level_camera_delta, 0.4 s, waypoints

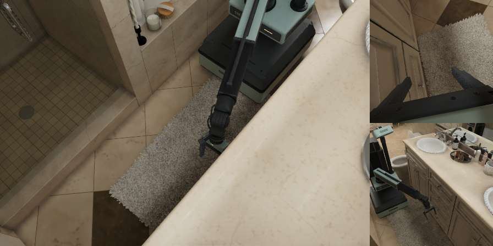R 33 1501 528, -12 93 -35, -75 14 65, 110. Camera 1576, -5 90 43, 100 6 0

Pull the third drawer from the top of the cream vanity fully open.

R538500475
